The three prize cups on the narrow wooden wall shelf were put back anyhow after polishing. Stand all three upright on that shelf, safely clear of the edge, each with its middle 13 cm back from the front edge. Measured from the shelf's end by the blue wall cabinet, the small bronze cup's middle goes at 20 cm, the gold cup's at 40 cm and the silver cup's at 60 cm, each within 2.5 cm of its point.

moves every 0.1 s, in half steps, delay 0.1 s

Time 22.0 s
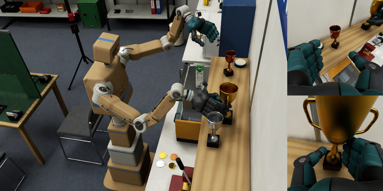C542 R576770520592532477480489403051t500459681i543536683m514536683r486536683l457536683e459811539 L578749658554550433422500437088t500558680i543444684m514444684r486444684l457444684e509789724

Rt500513500m500488500r500488500l500488500
Rt500505500i500499500m500498500r500498500l500498500
Rt500504498i500499499m500499499r500499499l500499499
R496496503t500511495i500496498m500496498r500496498l500496498
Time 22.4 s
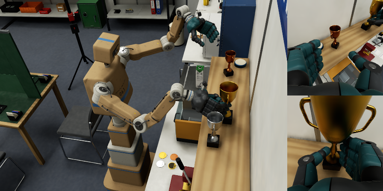C542 R576770520592532477480489403028t500471681i543526684m514526684r486526684l457526684e459811538 L578749658554550433422500437088t500558680i543444684m514444684r486444684l457444684e509789724

R497486505t500519491i500492497m500492497r500492497l500492497
R498474512
R503472530t500517494i500490498m500491498r500491498l500491498
R508480549i500491498l500491498
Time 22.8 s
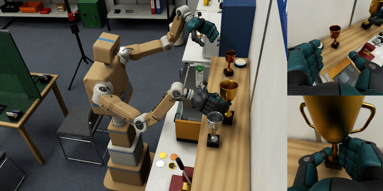C542 R576769520592533477480489403020t500477678i543523682m514523682r486523682l457523682e460809539 L578749658554550433422500437088t500558680i543444684m514444684r486444684l457444684e509789724

R515494569t500508498i500494499m500494499r500494499l500494499
R519500582t500507498i500495499m500495499r500495499l500495499
R522504590t500505499i500496500m500496500r500496500l500496500
R518502574t500502501
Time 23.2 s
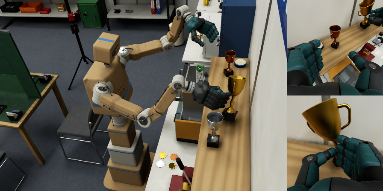C542 R580765534592532477480489403000t500492673i543514680m514514680r486514680l457514680e466808548 L578749658554550433422500437088t500558680i543444684m514444684r486444684l457444684e509789724

R506502538t500499502i500499501m500499501r500499501l500499501
Rt500486507i500506503m500506503r500506503l500506503
R493500497500500500500t500485507
Rt500487506
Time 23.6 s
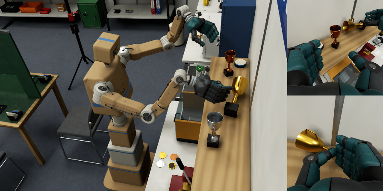C542 R583765544592532477479488403000t500492674i543513681m514513681r486513681l457513681e470809555 L578749658554550433422500437088t500558680i543444684m514444684r486444684l457444684e509788724

hold
R496498501 L496500501
R496488499e503480506 L496488499e502484488
R494472499e503464506 L494472499e502468488
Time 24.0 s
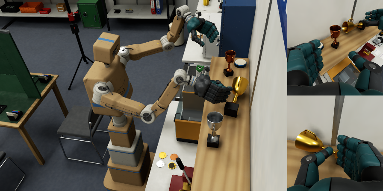C542 R583765544592532477479488403012t500480680i543517683m514517683r486517683l457517683e470809555 L578749658554550433422500437088t500558680i543444684m514444684r486444684l457444684e509788724

R494462501e503456506 L494462499e502458490
R494468501e503460506 L494468501e502464490
R496484501 L496484501e502478490
hold
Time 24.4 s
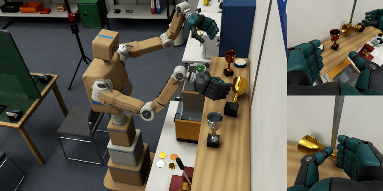C542 R582758544592532477479488403012t500479680i543518683m514518683r486518683l457518683e470802555 L578742658554550433422501437088t500558680i543444684m514444684r486444684l457444684e509782724

hold
hold
hold
R494498503496498501500t500499500i500502500m500502500r500502500l500502500
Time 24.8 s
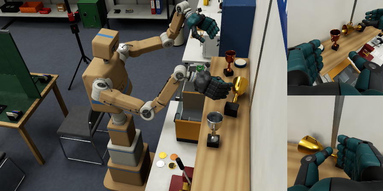C542 R583758544592533477479488403012t500479680i543518683m514518683r486518683l457518683e470802555 L578742658554550433422500437088t500558680i543444684m514444684r486444684l457444684e509781724

R495498507492494503500t500493500i500507500m500507500r500507500l500507500
R496498511490492504500t500487500i500512500m500512500r500512500l500512500
R498498510489492506500t500483500i500516500m500516500r500516500l500516500
R498498514485490506500t500481500i500518500m500518500r500518500l500518500
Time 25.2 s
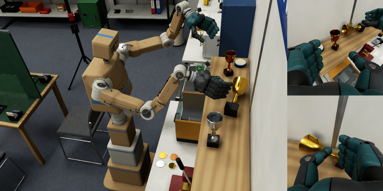C542 R583757545592533478483483403023t500475680i543523683m514523683r486523683l457523683e470801555 L578741658554550433422500437088t500558680i543444684m514444684r486444684l457444684e509781725

R497498517483486507500t500480500i500519500m500519500r500519500l500519500
R497498517483486509500t500479500i500519500m500519500r500519500l500519500
R497498517481486509500t500478500i500519500m500519500r500519500l500519500
R497498521481484509500t500478500i500519500m500519500r500519500l500519500
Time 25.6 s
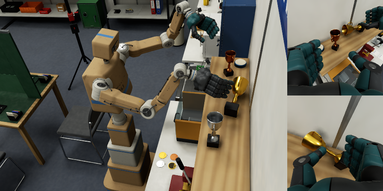C542 R583757548592536482493471405064t500455681i543545684m514545684r486545684l457545684e471799556 L578742658554550433422500437088t500558680i543444684m514444684r486444684l457444684e509781725

R497498521479484509500t500478500i500519500m500519500r500519500l500519500
R499498518479484509500i500513500m500513500r500513500l500513500
R499500518481484509500t500490499
R501498518481486509500
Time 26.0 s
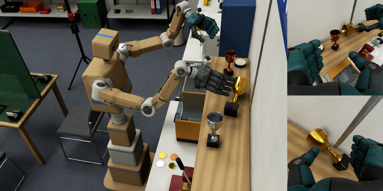C542 R584757553591540487506456410108t500433681i543567684m514567684r486567684l457567684e472795558 L578742658554550433422500437088t500558680i543444684m514444684r486444684l457444684e509781725

R501500518481486509500
R501502518481484509500
R501502518479484509500
R503504518479486509500
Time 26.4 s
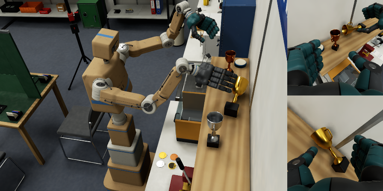C542 R585757557589545491520445419115t500428680i543569684m514569684r486569684l457569684e473791560 L578742658554550433422500437088t500558680i543444684m514444684r486444684l457444684e509781725

R505504517481486509500
R505504517481484509500
R505506517481484507500
R505506517481486507500
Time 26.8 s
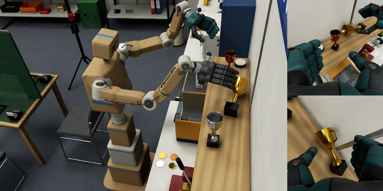C542 R587757561586551493533435431115t500428680i543569684m514569684r486569684l457569684e474787563 L578742658554550433422500437088t500558680i543444684m514444684r486444684l457444684e509781725

R505508517481486509500
R505504517481486509500
R504506516483488507500
R502504512485490506500
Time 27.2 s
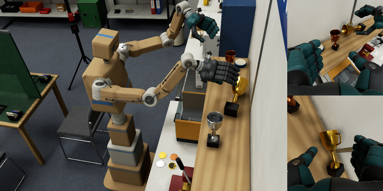C542 R589759564583555495544429446115t500428680i543569684m514569684r486569684l457569684e476782566 L578742658554550433422500437088t500558680i543444684m514444684r486444684l457444684e509781725

R500506510487490506500
R499502508490492504500
R499504504492494503500
R496502503
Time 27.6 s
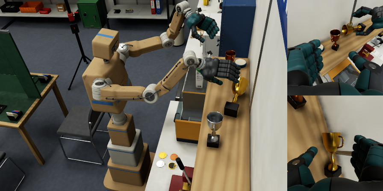C542 R591760567581559496551426456115t500428680i543569684m514569684r486569684l457569684e476779569 L578742658554550433422500437088t500558680i543444684m514444684r486444684l457444684e509781725

hold
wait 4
R494502499
hold
hold
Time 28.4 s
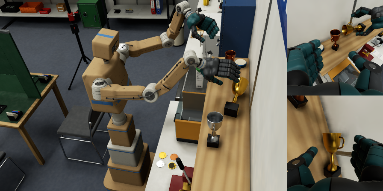C542 R591760567580559495552426458115t500428680i543569684m514569684r486569684l457569684e476778570 L578742658554550433422500437088t500558680i543444684m514444684r486444684l457444684e509781725

R494502499
hold
R496504499
R506514499
R520526499
R532538499498500500500
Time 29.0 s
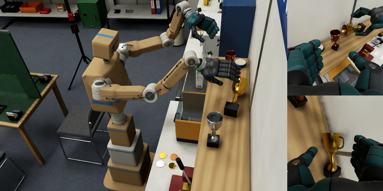C542 R592761567580559495552426458115t500428680i543569684m514569684r486569684l457569684e476778570 L578741658554550433422500437088t500558680i543444684m514444684r486444684l457444684e509781725

R536542500
R533542501
R528538500
R522532501
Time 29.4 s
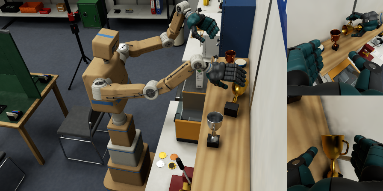C542 R601769567580560495553426459115t500428680i543569684m514569684r486569684l457569684e477775574 L578742658554550433422500437088t500558680i543444684m514444684r486444684l457444684e509781725

R516528502
R508520501
R498518500e490426530
R488510500500500500500e483418533
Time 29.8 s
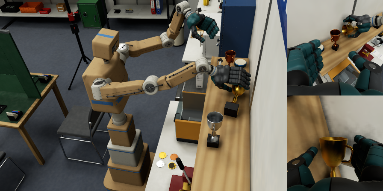C542 R608775567580560495553426459115t500428680i543569684m514569684r486569684l457569684e477767578 L578742658554550433422500437088t500558680i543444684m514444684r486444684l457444684e509781725

R480506501
hold
hold
R482508501t500503500i500498500m500498500r500498500l500498500e512552486
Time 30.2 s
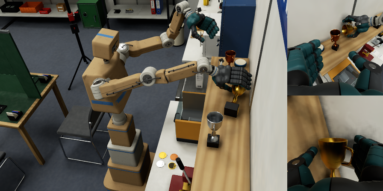C542 R608775567580560495554426459115t500428680i543569684m514569684r486569684l457569684e474756582 L578741658554550433422500437088t500558680i543444684m514444684r486444684l457444684e509781725

Rt500509500i500492500m500492500r500492500l500492500e517568477
R480512501500500498500t500512500i500489500m500489500r500489500l500489500e512548484
R480508503t500512500i500489500m500489500r500489500l500489500
Rt500512500i500489500m500489500r500489500l500489500
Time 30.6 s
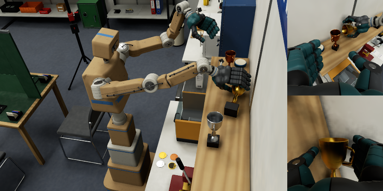C542 R609776567580560495553426459104t500433680i543563684m514563684r486563684l457563684e477767579 L578741658554550433422500437088t500558680i543444684m514444684r486444684l457444684e509781725

Rt500512500i500488500m500488500r500488500l500488500
R484504500t500512500i500488500m500488500r500488500l500488500
Rt500500501i500488500m500495500r500488500l500488500
Rt500504500i500500499m500500499r500500499l500499500
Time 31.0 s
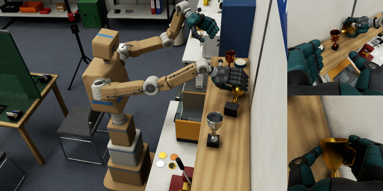C542 R608776568580560495553425459082t500443680i543551684m514551684r486551684l457551684e477770578 L578741658554550433422500437088t500558680i543444684m514444684r486444684l457444684e509781725

Rt500514499i500498499m500498499r500498499l500497499
Rt500524497i500496499m500496499r500496499l500494499
Rt500523497i500492499m500492499r500492499l500492499
Rt500523497i500490499m500490499r500490499l500490499
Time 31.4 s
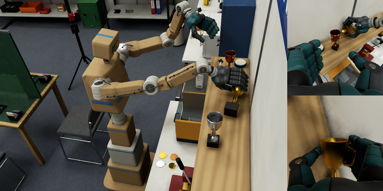C542 R608777568580560495553426459080t500445680i543551683m514551683r486551683l457551683e477770578 L578742658554550433422500437088t500558680i543444684m514444684r486444684l457444684e509781725

Ri500489499m500489499r500489499
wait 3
R483498497504500499500
R481490495508500497500
R480482491511500494500
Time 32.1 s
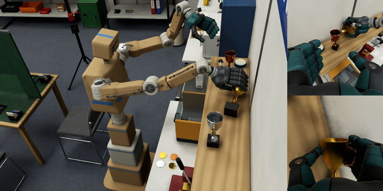C542 R608776567580560496553426458079t500446680i543551683m514551683r486551683l457551683e477770578 L578742658554550433422500437088t500558680i543444684m514444684r486444684l457444684e509781725

R478478487515500492500
R477470483519500491500
R477466479523500490500
R476462475524500488500
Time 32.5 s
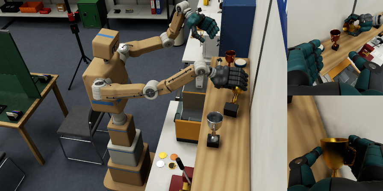C542 R606771565583555501549428451079t500446680i543551683m514551683r486551683l457551683e477775572 L578742658554550433422500437088t500558680i543444684m514444684r486444684l457444684e509781725

R475464471526500488500
R477464469528500488500
R476464465528500486500
R476468463528502486500
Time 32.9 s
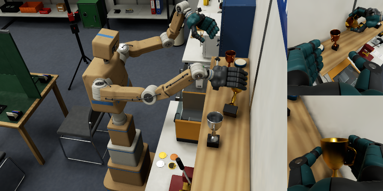C542 R603762560588546511542434438079t500446680i543551683m514551683r486551683l457551683e474778563 L578742658554550433422500437088t500558680i543444684m514444684r486444684l457444684e509781725

R476470463528502488500
R474472462528500488500
R474474460528500488500
R473478458528500488500
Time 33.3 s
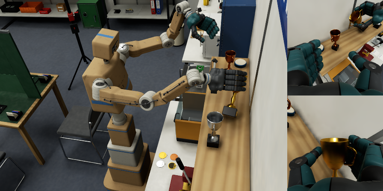C542 R599755552592534519536444426079t500446680i543551683m514551683r486551683l457551683e471781554 L578742658554550433422500437088t500558680i543444684m514444684r486444684l457444684e509781725

R475480457526502488500
R475484459526502488500
R476488461524500488500
R478492465523500490500
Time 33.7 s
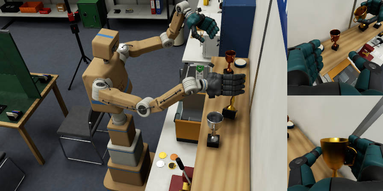C542 R595749543595520524531456416079t500446680i543551683m514551683r486551683l457551683e466786546 L578742658554550433422500437088t500558680i543444684m514444684r486444684l457444684e509781725

R481496469519502491500
R482498472517502493500
R484500476515500494500
R487502482511500494500
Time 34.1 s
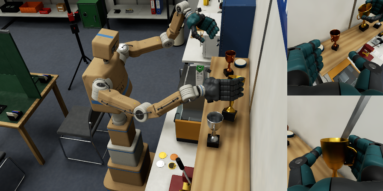C542 R591747537596510526528465411079t500446680i543551683m514551683r486551683l457551683e463790540 L578741658554550433422500437088t500558680i543444684m514444684r486444684l457444684e509781725

R488502486510500496500
R491504491
hold
hold
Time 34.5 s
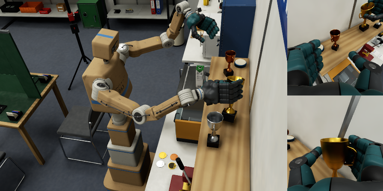C542 R589746533596505527527471408079t500446680i543551683m514551683r486551683l457551683e461791538 L578741658554550433422500437088t500558680i543444684m514444684r486444684l457444684e509781724

hold
R497500509504502499500
R498496514508502497500
R497490523512500496500
R496488527513500494500
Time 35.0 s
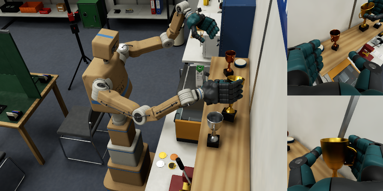C542 R589745534596503526526474407079t500446680i543551683m514551683r486551683l457551683e461793538 L578742658554550433422500437088t500558680i543444684m514444684r486444684l457444684e509781724

R497486531517500491500
R495486535519500491500
R496490541521500491500
R497494545521500489500
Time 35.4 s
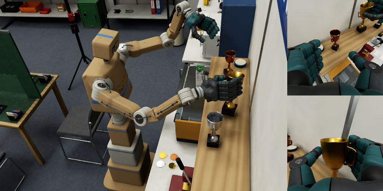C542 R590743540596494526525484404079t500446680i543551683m514551683r486551683l457551683e461798540 L578741658554550433422500437088t500558680i543444684m514444684r486444684l457444684e509781725

R498498553522500488500
R499500561521500491500
R500500565515500494500
R498498567
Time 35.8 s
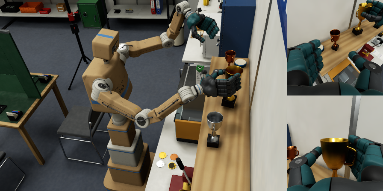C542 R591742549596484525524497403079t500446680i543551683m514551683r486551683l457551683e463806544 L578741658554550433422500437088t500558680i543444684m514444684r486444684l457444684e509781725

R497500561502498498500
R498500555
R499500547
R497498543
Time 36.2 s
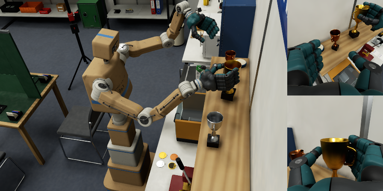C542 R592743563595480524525501403079t500446680i543551683m514551683r486551683l457551683e465811551 L578741658554550433422500437088t500558680i543444684m514444684r486444684l457444684e509781725

R495498535
R496498527
R496496515
R495498505
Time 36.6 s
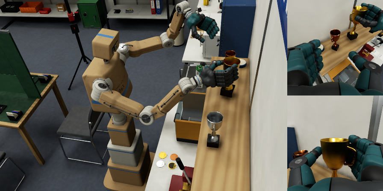C542 R593743570595480524525501403079t500446680i543551683m514551683r486551683l457551683e467812556 L578742658554550433422500437088t500558680i543444684m514444684r486444684l457444684e509781725

hold
hold
R494508501
R494516501
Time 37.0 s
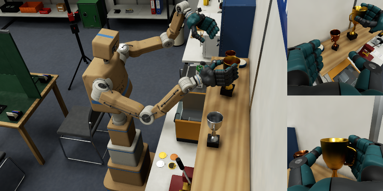C542 R593742571595480524525501403079t500446680i543551683m514551683r486551683l457551683e467812556 L578742658554550433422500437088t500558680i543444684m514444684r486444684l457444684e509781725

R496518501
R496512501
hold
R494502501
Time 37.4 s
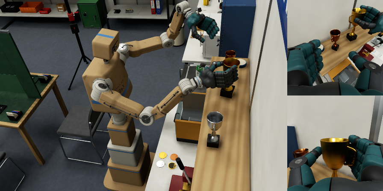C542 R593746571595480524525501403079t500446680i543551683m514551683r486551683l457551683e467815556 L578742658554550433422500437088t500558680i543444684m514444684r486444684l457444684e509781725

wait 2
R496504501t500517499i500492500m500492500r500492500l500493500
Rt500506500i500497500m500497500r500497500l500498500
Rt500499500i500501500m500501500r500501500l500501500
Rt500499500i500501500m500501500r500501500l500501500
Rt500499500i500502500m500502500r500502500l500502500
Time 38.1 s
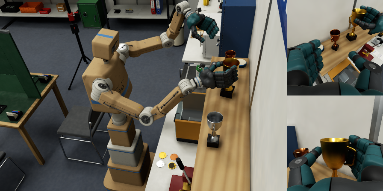C542 R592746571595480524525501403082t500444680i543552683m514552683r486552683l457552683e467815556 L578741658554550433422500437088t500558680i543444684m514444684r486444684l457444684e509781724

Rt500498500i500503500m500503500r500503500l500503500
Rt500495500i500506500m500506500r500506500l500506500
Rt500488500i500511500m500512500r500510500l500510500
Rt500490500i500509500m500510500r500509500l500509500
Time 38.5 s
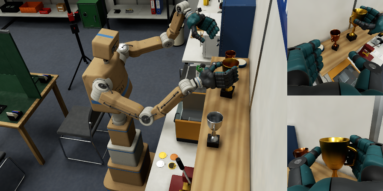C542 R593746571595480524525501403089t500441680i543556683m514556683r486556683l457556683e467815556 L578742658554550433422500437088t500558680i543444684m514444684r486444684l457444684e509781724

Rm500506500
Rt500497500
hold
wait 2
R481494497t500494500i500506500m500506500r500506500l500506500
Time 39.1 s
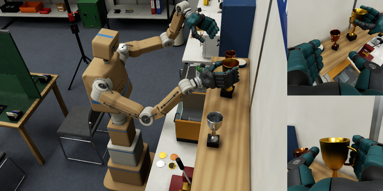C542 R593746571595480524525501403104t500433680i543564684m514564684r486564684l457564684e467815556 L578742658554550433422500437088t500558680i543444684m514444684r486444684l457444684e509781724

R462488492500502500500t500489500i500511500m500511500r500511500l500511500
R445482484
R432478478500504502500
R423480463501512506500
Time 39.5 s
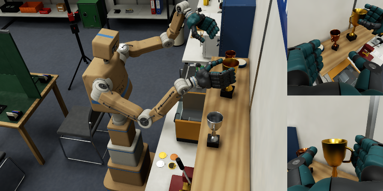C542 R585744569595480523523501403122t500425681i543573684m514573684r486573684l457573684e464817553 L578742658554550433422500437088t500558680i543444684m514444684r486444684l457444684e509781725

R422482453504520512500
R435490447506526515500
R451494447506530515500
R462500447505532517500
